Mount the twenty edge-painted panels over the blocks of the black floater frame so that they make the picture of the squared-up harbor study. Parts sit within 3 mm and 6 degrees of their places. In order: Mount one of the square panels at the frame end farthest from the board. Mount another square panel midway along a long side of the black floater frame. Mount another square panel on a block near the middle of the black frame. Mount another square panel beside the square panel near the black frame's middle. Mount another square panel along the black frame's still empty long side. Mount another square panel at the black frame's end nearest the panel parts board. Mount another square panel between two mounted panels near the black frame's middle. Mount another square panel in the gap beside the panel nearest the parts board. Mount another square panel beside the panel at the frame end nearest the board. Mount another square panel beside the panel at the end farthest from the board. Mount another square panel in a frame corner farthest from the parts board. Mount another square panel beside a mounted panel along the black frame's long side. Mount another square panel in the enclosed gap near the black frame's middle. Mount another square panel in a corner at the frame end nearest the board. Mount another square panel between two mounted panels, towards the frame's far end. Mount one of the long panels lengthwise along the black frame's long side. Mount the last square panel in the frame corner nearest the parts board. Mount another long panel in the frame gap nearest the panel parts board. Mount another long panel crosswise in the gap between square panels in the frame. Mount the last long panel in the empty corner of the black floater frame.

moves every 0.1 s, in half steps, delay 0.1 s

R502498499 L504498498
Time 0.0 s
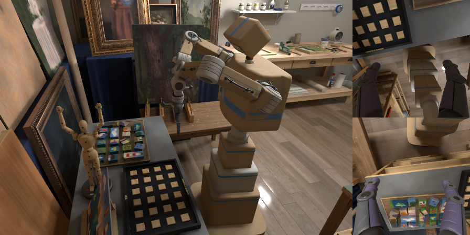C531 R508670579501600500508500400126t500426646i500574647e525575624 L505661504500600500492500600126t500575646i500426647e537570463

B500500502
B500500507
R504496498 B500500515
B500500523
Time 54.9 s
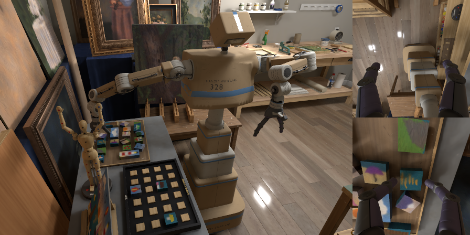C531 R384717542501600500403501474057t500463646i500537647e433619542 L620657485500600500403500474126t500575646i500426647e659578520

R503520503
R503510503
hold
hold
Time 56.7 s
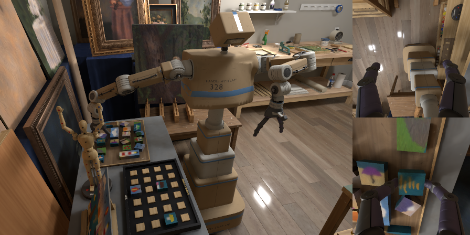C531 R384715542500600500403500475046t500469646i500531646e433617541 L620657485500600500403500474126t500575646i500426647e659578520

R511466491499510503500
R524474489500516500500
R529478487501518497500
R535482475501524497500
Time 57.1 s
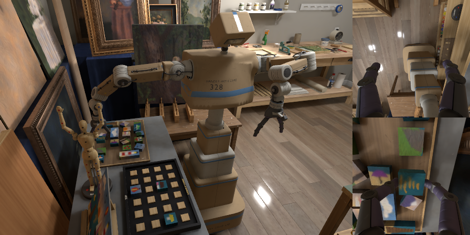C531 R387710539500600499401499485046t500469646i500531646e432601536 L620657485500600500403500474126t500575646i500426647e659578520

R555486451502544499500
R575488429502560499500
R585490422502568499500
R585494422502570499500
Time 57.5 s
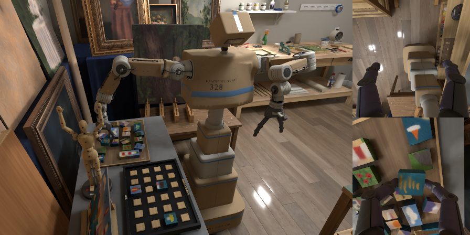C531 R401708525500600500403500523046t500469646i500531646e433589535 L620657485500600500403500474126t500575646i500426647e659578520

R586496419500572500500
R585498422499572498500
R586498419499572498500
R586498419501572497500
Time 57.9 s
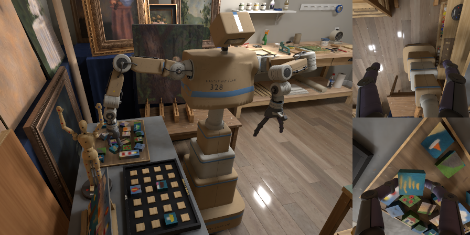C531 R420708507500600499428500569046t500469646i500531646e433588534 L620657485500600500403500474126t500575646i500426647e659578520

R583496423502572499500
R585498422500572500500
R584498420500572500500
R583496423500570500500
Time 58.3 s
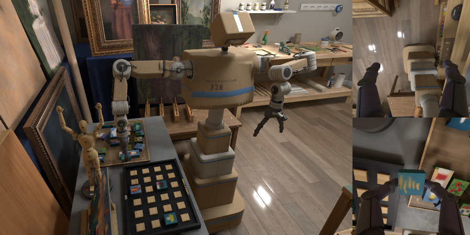C531 R437708490500600500472500596046t500469646i500531646e433599529 L620657485500600500403500474126t500575646i500426647e659578520

R585496422500572500500
R583498423500572500500e531578442
R587498421500574500500e545574429
R584496420500572500500e555560422
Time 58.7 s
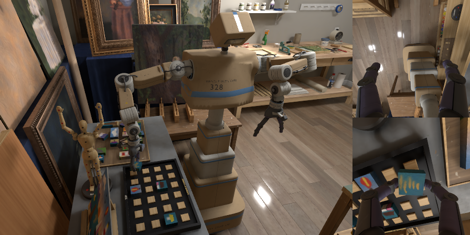C531 R455708473500600500525500597046t500469646i500531646e439614518 L620657485500600500403500474126t500575646i500426647e659577520

R587498421500572500500e565544416
R587500421500572500500e572524412
R587504421500572500500e582510410
R583510423500570500500e590504417
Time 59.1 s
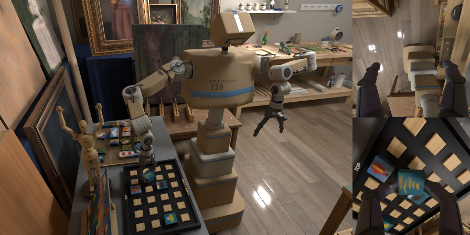C531 R474709455501600501570499571046t500469646i500531646e454620500 L620657485500600500403500474126t500575646i500426647e659577520

R583512421498570501500e601506423
R573508429498564501500
R557506446498550501500
R541504464498534501500
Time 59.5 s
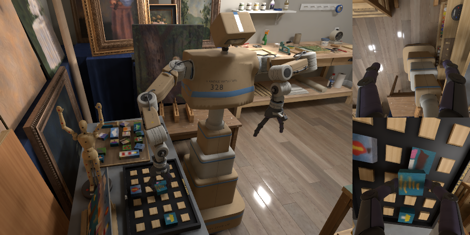C531 R489712440501600501594499533046t500469646i500531646e474622487 L620657485500600500403500474126t500575646i500426647e659577520

R520500486498516501500
hold
R500496504
hold
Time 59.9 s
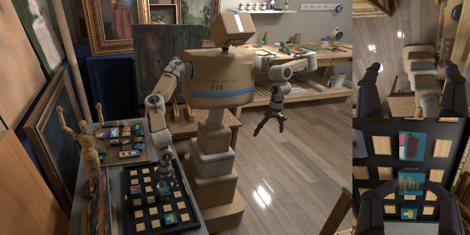C531 R491712437500600500597500526046t500469646i500531646e479622485 L620657485500600500403500474126t500575646i500426647e659577520

hold
hold
hold
R499496507
hold
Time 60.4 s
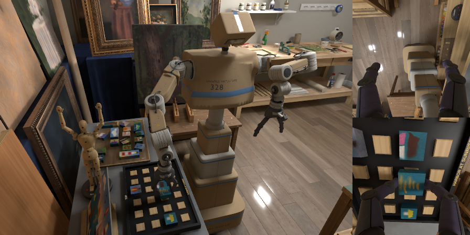C531 R491712437500600500597500526046t500469646i500531646e478622485 L620657485500600500403500474126t500575646i500426647e659577520

hold
hold
R502506505500502500500
R501516506
